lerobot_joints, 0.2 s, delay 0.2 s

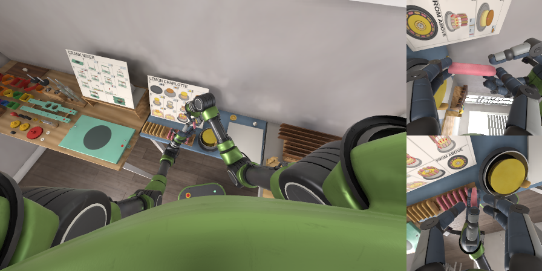R joints -21 10 104 20 -78 151, 527 -13 207, 0 0 -100, -62 -78 0, 32, tips 0 -25 145, 12 24 146, -12 24 146. L joints -11 -1 59 151 -80 32, 522 -6 170, 66 -76 -1, 1 -1 100, 79, tips 0 48 145, 12 -47 147, -12 -49 147. Torso joints 770. Base. Camera 93 -8 933, 41 -6 -91, -14 -99 0
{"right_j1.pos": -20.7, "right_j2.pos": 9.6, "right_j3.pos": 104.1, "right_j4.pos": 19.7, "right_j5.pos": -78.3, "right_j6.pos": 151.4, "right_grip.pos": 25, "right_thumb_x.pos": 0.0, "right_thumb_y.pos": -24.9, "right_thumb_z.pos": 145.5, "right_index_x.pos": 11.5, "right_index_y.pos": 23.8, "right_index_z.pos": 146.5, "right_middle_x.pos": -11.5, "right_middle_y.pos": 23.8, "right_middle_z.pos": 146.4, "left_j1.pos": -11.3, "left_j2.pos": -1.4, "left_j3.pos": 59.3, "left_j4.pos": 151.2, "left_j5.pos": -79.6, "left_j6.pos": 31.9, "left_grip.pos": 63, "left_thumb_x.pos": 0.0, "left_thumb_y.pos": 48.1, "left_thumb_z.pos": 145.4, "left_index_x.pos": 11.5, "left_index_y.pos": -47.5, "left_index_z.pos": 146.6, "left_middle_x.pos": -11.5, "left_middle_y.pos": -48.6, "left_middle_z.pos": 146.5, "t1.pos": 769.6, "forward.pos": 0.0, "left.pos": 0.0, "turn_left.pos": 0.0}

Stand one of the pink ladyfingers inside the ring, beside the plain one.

{"right_j1.pos": -20.1, "right_j2.pos": 10.1, "right_j3.pos": 103.3, "right_j4.pos": 22.6, "right_j5.pos": -79.7, "right_j6.pos": 147.0, "right_grip.pos": 17, "right_thumb_x.pos": 0.0, "right_thumb_y.pos": -19.9, "right_thumb_z.pos": 145.5, "right_index_x.pos": 11.5, "right_index_y.pos": 18.8, "right_index_z.pos": 146.5, "right_middle_x.pos": -11.5, "right_middle_y.pos": 19.8, "right_middle_z.pos": 146.4, "left_j1.pos": -11.2, "left_j2.pos": -1.4, "left_j3.pos": 59.4, "left_j4.pos": 151.2, "left_j5.pos": -79.5, "left_j6.pos": 32.0, "left_grip.pos": 51, "left_thumb_x.pos": 0.0, "left_thumb_y.pos": 44.6, "left_thumb_z.pos": 145.4, "left_index_x.pos": 11.5, "left_index_y.pos": -44.5, "left_index_z.pos": 146.6, "left_middle_x.pos": -11.5, "left_middle_y.pos": -45.8, "left_middle_z.pos": 146.6, "t1.pos": 769.6, "forward.pos": 0.0, "left.pos": -0.1, "turn_left.pos": 0.0}
